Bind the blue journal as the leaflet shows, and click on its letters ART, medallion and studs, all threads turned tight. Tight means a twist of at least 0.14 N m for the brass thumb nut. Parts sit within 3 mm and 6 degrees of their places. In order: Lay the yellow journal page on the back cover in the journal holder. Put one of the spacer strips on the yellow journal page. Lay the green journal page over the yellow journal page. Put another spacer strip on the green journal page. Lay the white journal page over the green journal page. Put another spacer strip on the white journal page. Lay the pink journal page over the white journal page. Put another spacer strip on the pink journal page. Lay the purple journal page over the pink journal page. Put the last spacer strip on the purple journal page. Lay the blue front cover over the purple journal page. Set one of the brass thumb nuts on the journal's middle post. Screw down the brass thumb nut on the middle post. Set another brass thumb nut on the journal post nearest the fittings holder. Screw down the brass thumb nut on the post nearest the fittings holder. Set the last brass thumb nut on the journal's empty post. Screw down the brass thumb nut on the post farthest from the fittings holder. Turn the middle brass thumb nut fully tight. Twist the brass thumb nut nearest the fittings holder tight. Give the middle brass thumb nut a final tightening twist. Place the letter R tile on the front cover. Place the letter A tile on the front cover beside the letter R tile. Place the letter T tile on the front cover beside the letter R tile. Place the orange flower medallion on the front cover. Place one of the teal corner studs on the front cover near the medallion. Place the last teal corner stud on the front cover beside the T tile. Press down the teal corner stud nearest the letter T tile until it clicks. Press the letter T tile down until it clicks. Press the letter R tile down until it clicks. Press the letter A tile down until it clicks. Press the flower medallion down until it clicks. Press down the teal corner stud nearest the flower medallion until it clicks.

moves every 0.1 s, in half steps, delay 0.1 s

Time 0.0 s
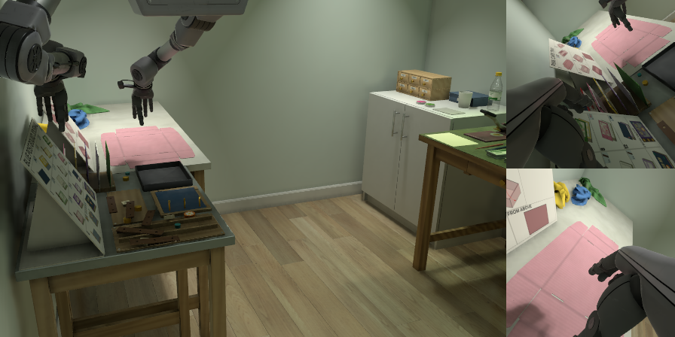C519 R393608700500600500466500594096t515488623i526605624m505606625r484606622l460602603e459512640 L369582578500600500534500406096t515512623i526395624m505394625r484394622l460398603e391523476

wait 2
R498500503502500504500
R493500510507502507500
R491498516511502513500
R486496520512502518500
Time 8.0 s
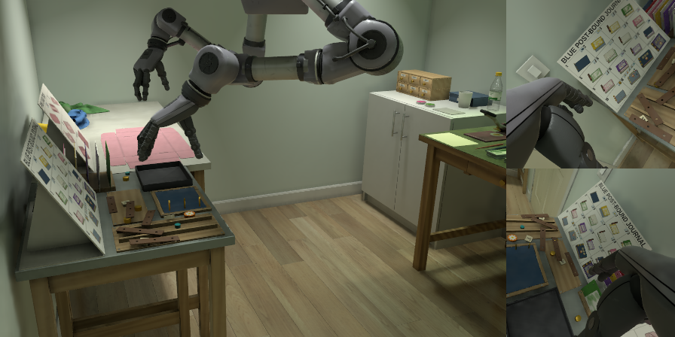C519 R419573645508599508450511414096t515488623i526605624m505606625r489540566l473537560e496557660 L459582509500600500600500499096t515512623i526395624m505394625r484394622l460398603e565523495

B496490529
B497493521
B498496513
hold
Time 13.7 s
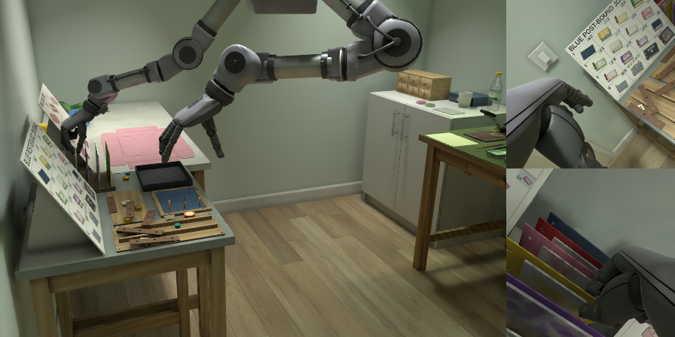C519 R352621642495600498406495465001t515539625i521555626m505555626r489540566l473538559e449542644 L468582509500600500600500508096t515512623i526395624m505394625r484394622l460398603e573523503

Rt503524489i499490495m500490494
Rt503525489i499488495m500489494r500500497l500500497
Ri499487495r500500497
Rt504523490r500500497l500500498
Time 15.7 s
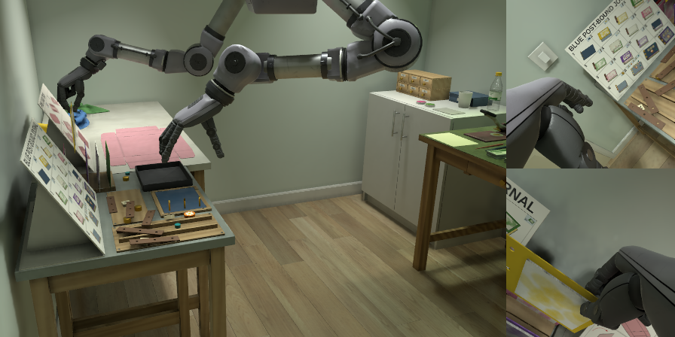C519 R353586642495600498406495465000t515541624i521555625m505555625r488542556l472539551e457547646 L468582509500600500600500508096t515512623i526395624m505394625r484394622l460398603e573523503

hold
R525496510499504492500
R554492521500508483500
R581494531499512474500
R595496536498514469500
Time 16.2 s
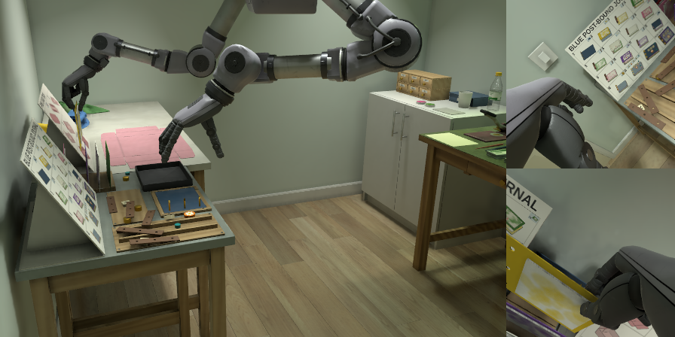C519 R361585645503600498405502469000t515541624i521555625m505555625r488542556l472539551e462550649 L468582509500600500600500508096t515512623i526395624m505394625r484394622l460398603e573523503

R604502540499516467500
R604508540499516467500
R604514540497514466500
R601518540497514466500
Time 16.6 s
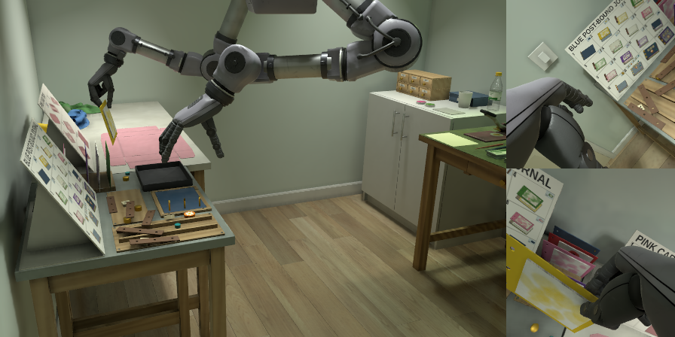C519 R384586654525597495405524480000t515541624i521555625m505555625r488542556l472539551e474554657 L468582509500600500600500508096t515512623i526395624m505394625r484394622l460398603e573523502

R604524540498516464500
R603526539499516467500
R601530540499514467500
R601536540499514467500
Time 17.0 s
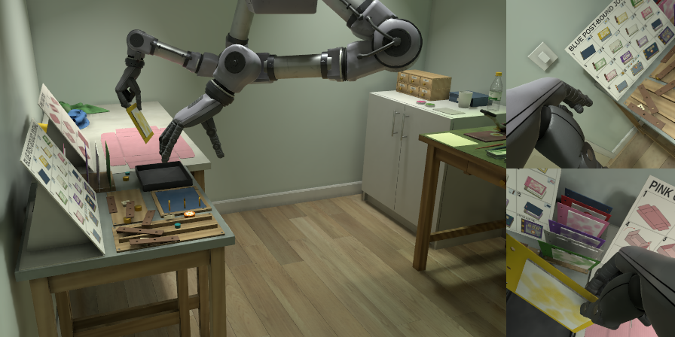C519 R408590662547588490412546491000t515541624i521555625m505555625r488542556l472539551e487555669 L468581509500600500600500508096t515512623i526395624m505394625r484394622l460398603e572523502

R597542537498514469500
R595546536498514469500
R567534526498510479500
R538520515499506487500
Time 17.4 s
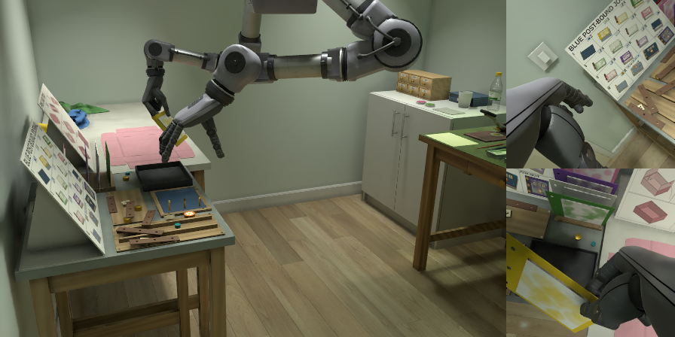C519 R429599670564575483424565498000t515541624i521555625m505555625r488542556l472539551e498552680 L468582509500600500600500508096t515512623i526395624m505394625r484394622l460398603e573523502

R515508506
hold
R500500500500500500500
hold
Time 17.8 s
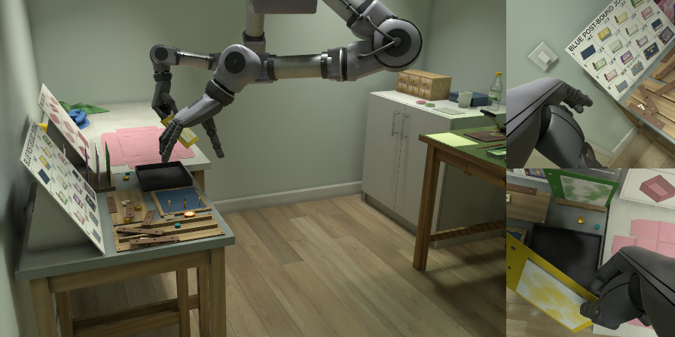C519 R432601671566573482426567500000t515541624i521555625m505555625r488542556l472539551e500552681 L468582509500600500600500508096t515512623i526395624m505394625r484394622l460398603e573523503

hold
B500501505
B501503513
B501506523
B502509532
B502511541
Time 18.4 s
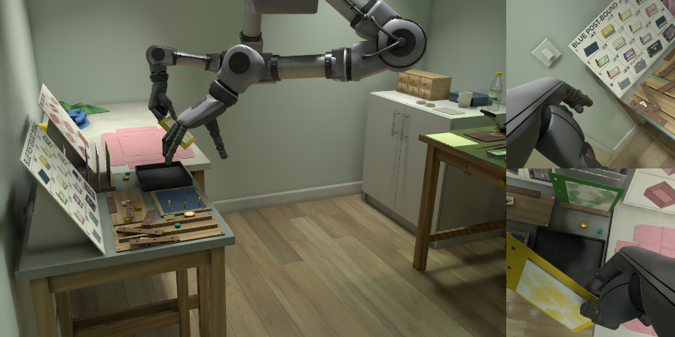C519 R428601665567573485426567496000t515541624i521555625m505555625r488542556l472539551e494552677 L472582505500600500599500513096t515512623i526395624m505394625r484394622l460398603e578523504

B502513549
B502514555
R500500500 B502516562
B503518569
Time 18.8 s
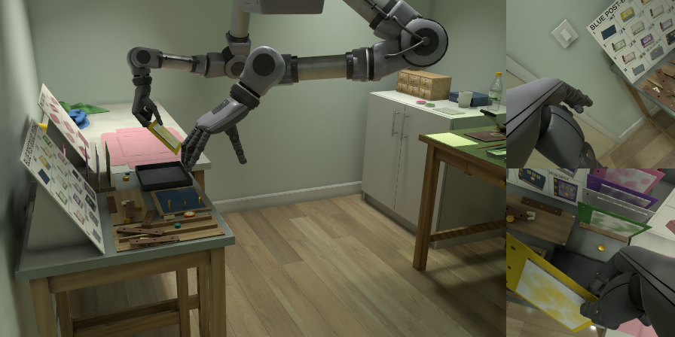C519 R418601645569572496428568485000t515541624i521555625m505555625r488542556l472539551e480552666 L485582493500600500596500528096t515512623i526395624m505394625r484394622l460398603e591523509

Rt503522490i499486494r500501500l500501500 B503519574
B503520578
B503521580
B503521579
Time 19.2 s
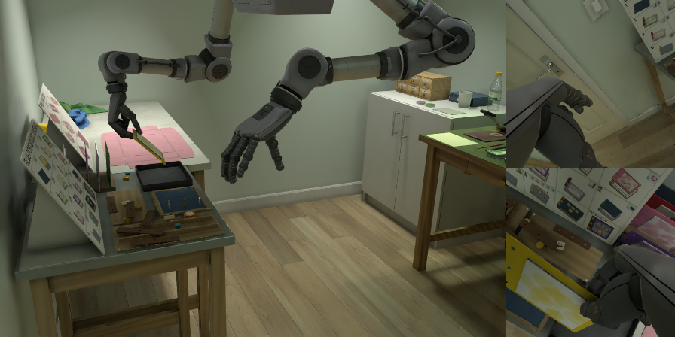C519 R408601613568572511433568469000t515541624i521555625m505555625r488543556l472540551e463552647 L508582480500600500587500549096t515512623i526395624m505394625r484394622l460398603e608523520

B503521581
B502520579
B502521580
B503520576
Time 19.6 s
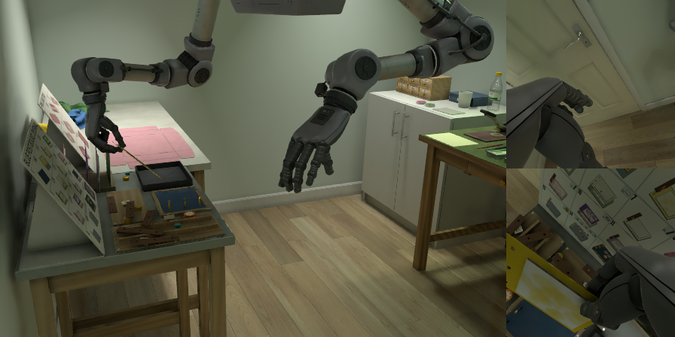C519 R406601577563572528443568454000t515541624i521555625m505555625r488543556l472540551e451552623 L535582473500600500573500568096t515512623i526395624m505394625r484394622l460398603e622523535

B503518572
B503517566
B502516560
B502514553
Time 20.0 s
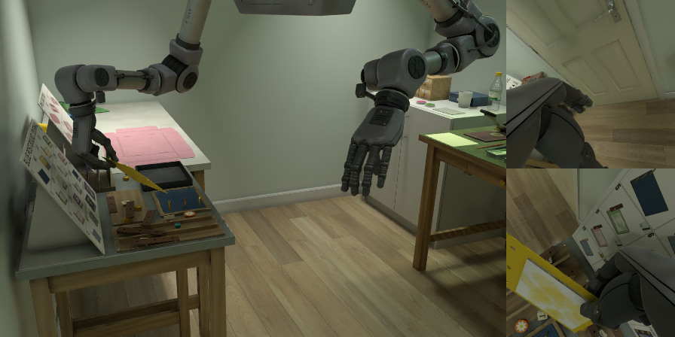C519 R412601542555572542455568441000t515541624i521555625m505555625r488543556l472540551e446552601 L562581471500600500555500584096t515512623i526395624m505394625r484394622l460398603e631523550

B502512546
B502510538
B501507530
B501505521
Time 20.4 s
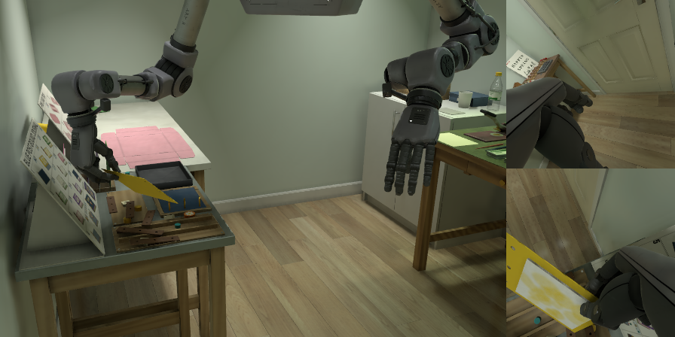C519 R419601526550572548463568436000t515541624i521555625m505555625r488543556l472540551e445552588 L576581473500600500544500590096t515512623i526395624m505394625r484394622l460398603e635523560

B501503511
hold
hold
hold
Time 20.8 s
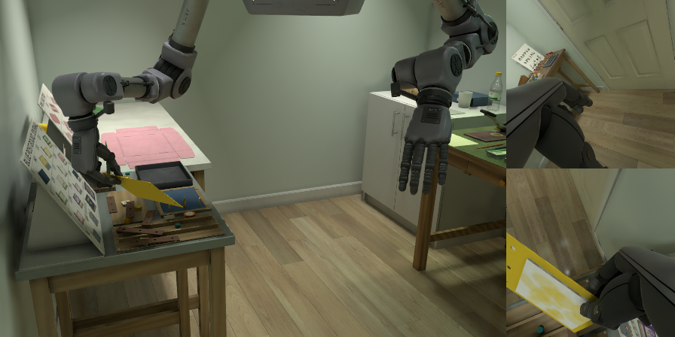C519 R420601523549573549464567436000t515541624i521555625m505555625r488543556l472540551e444552586 L578582474500600500543500590096t515512623i526395624m505394625r484394622l460398603e636523562

hold
R505506531508504496500
R511514567517510490500
R515522599523514485500
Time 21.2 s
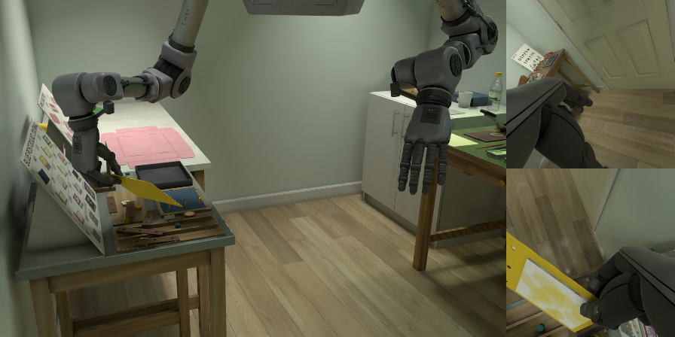C519 R421602530553568551464572441000t515541624i521555625m505555625r488543556l472540551e443550591 L578582474500600500543500590096t515512623i526395624m505394625r484394622l460398603e636523562

R519526619528516481500
R518526626531518480500
R520526624531518480500
R520528627531518480500
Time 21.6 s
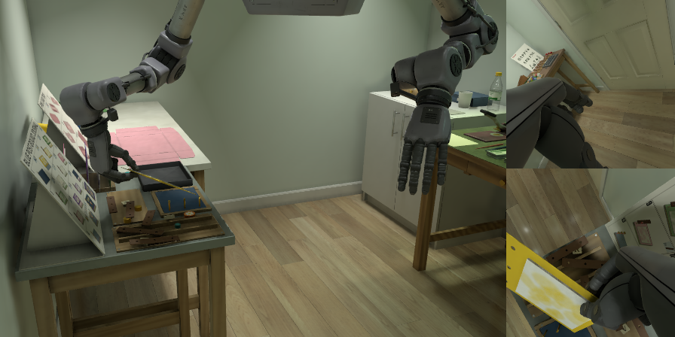C519 R425606553566550556468586460000t515541624i521555625m505555625r488543556l472540551e437540609 L578582474500600500543500590096t515512623i526395624m505394625r484394622l460398603e636523562

R520528627531518480500
R520526627531518480500
R520526627531518480500
R520528627531516480500
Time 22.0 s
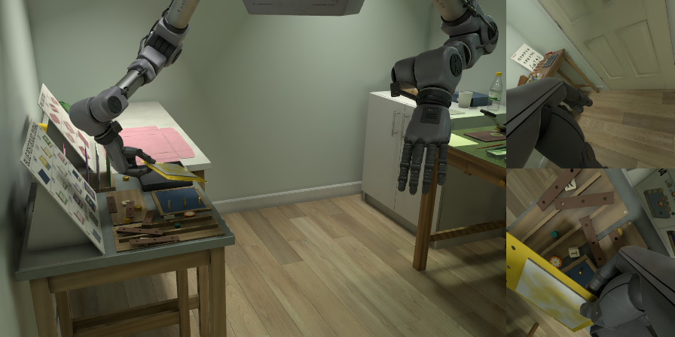C519 R430611581580526555479597486000t515541624i521555625m505555625r488543556l472540551e435532619 L578582474500600500543500590096t515512623i526395624m505394625r484394622l460398603e636523562

R520526620528516481500
R516518588521512488500
R509510553512506494500
R502506521505502496500
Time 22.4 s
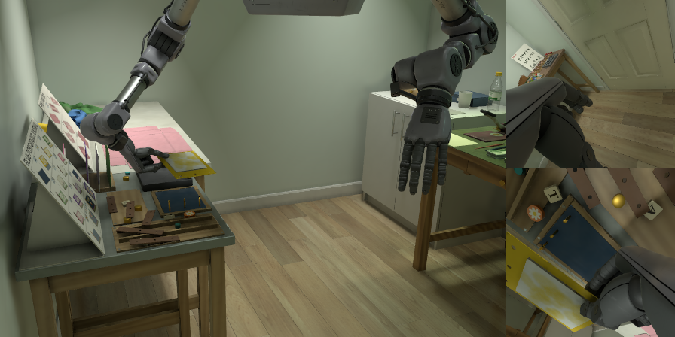C519 R434615604587506548490599506000t515541624i521555625m505555625r488543556l472540551e437532621 L578582474500600500543500590096t515512623i526395624m505394625r484394622l460398603e636523562

hold
hold
R500500500
hold
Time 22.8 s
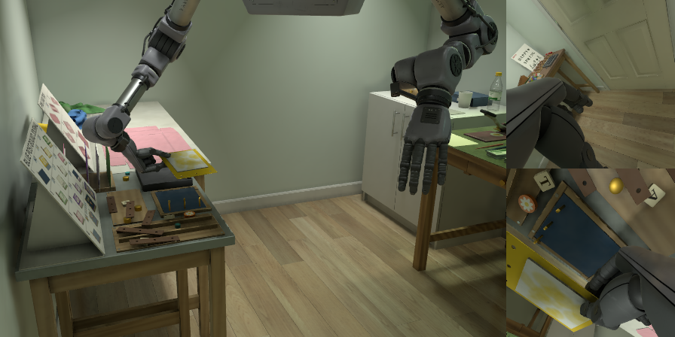C519 R435616605588504548491599507000t515541624i521555625m505555625r488543556l472540551e437532621 L578582474500600500543500590096t515512623i526395624m505394625r484394622l460398603e635523562

R497510500500502500500
R493520500500504500500
R490528500500506500500
R487534501500510500500
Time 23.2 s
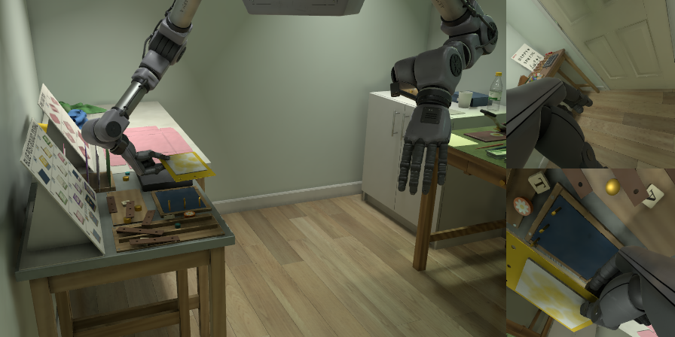C519 R433620605589504545491599508000t515541624i521555625m505555625r488543556l472540551e438535617 L578582474500600500543500590096t515512623i526395624m505394625r484394622l460398603e635523562

R487538501500510500500
R487538501498510499500
R487538501498510499500
R486536502500508500500
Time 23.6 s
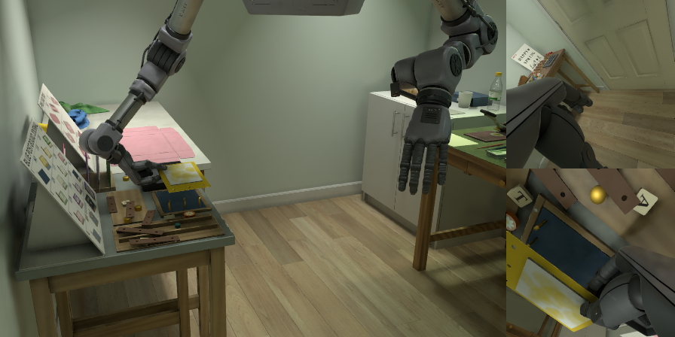C519 R431628605593503538493599508000t515541624i521555625m505555625r488543556l472540551e438542607 L578582474500600500543500590096t515512623i526395624m505394625r484394622l460398603e635523562

R490530500500506500500
R493522500500504500500
R497510500
hold
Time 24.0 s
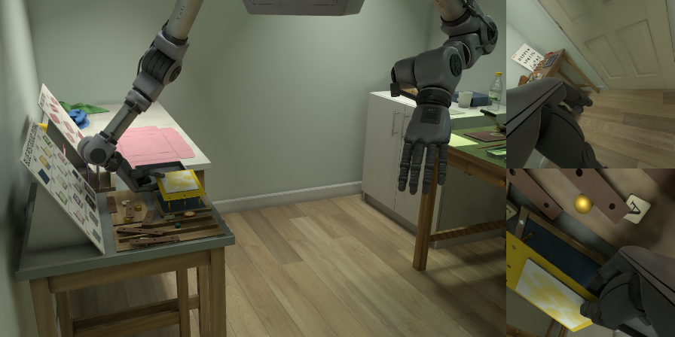C519 R429633605594503534494599508000t515541624i521555625m505555625r488543556l472540551e437545598 L578582474500600500543500590096t515512623i526395624m505394625r484394622l460398603e635523562

hold
hold
R499504502499502502500
R499508502
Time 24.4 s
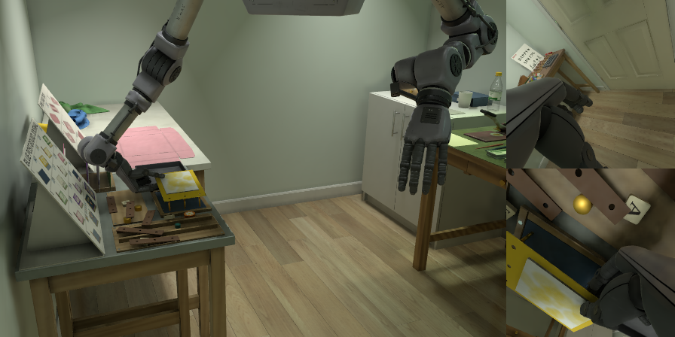C519 R429633605594503534493599508000t515541624i521555625m505555625r488543556l472540551e437545598 L578582474500600500543500590096t515512623i526395624m505394625r484394622l460398603e635523562

R500508500i499485493m500490495
R501508498
R500504497508500503500
R501500496514500505500
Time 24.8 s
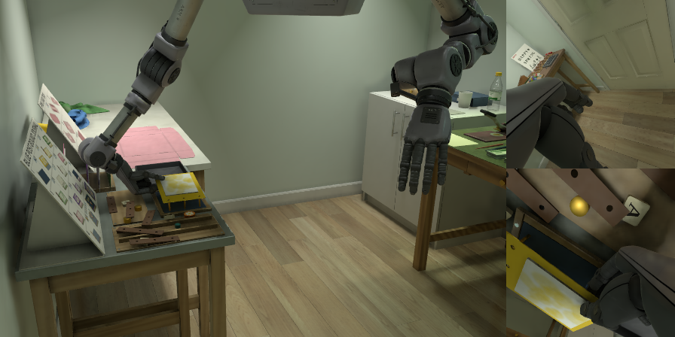C519 R429634605594504534492599510000t515541624i521555625m505555625r488543556l472540551e437546596 L578582474500600500543500590096t515512623i526395624m505394625r484394622l460398603e635523562

hold
hold
hold
R501500498510500503500
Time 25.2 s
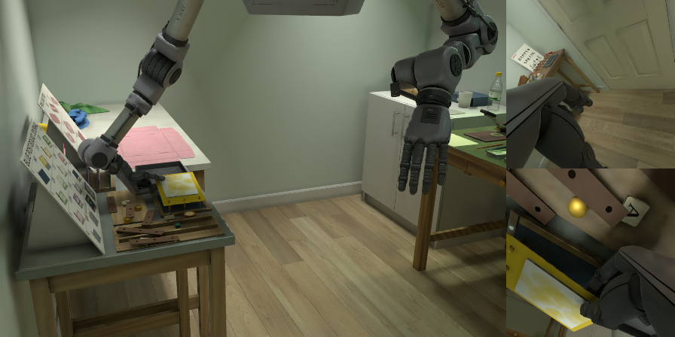C519 R429634605594504534491599514000t514541624i521555625m505555625r488543556l472540551e437546596 L578582474500600500543500590096t515512623i526395624m505394625r484394622l460398603e635523562

R501500496520500507500t502517493i499489495m500493496
R503500492521498512500t501506498i500496499m500497499
R502500494517496517500t500499500i500501500m500501500
R502504497501494523500
